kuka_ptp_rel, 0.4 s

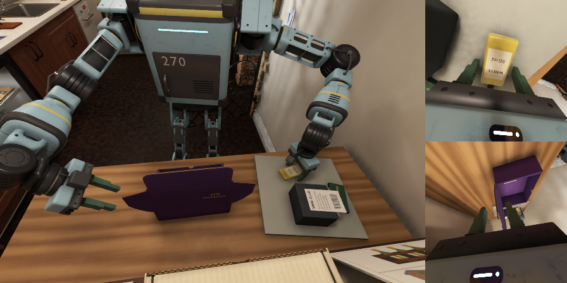R joints 85 12 -48 34 90 -93 -83, 616 -115 1028, -13 63 -76, -98 -18 2, 41. L joints 59 77 -75 103 75 -67 141, 358 466 846, 0 0 -100, -92 -39 0, 70. Torso joints 504. Base. Camera 819 153 1495, -67 -4 -74, -8 100 2

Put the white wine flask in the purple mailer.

R: PTP_REL {A1 -0.01, A2 0.04, A3 0.01, A4 0.13, A5 0.00, A6 0.00, A7 0.08}
L: PTP_REL {A1 1.57, A2 0.03, A3 -1.88, A4 -0.07, A5 0.25, A6 0.41, A7 0.07}
L: GRIP(45.6)
